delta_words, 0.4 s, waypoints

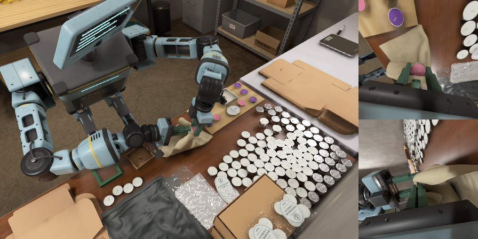R 18 683 535, 92 25 31, -24 97 -8, 3. L 52 691 545, -20 98 -6, 22 -2 -98, 36. Base. Camera 789, -1 76 65, 100 2 0

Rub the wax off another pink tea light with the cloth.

R right 1 away 1 tipaway 0 open 1 L left 1 down 1 near 1 tipaway 1 ccw 7 close 5
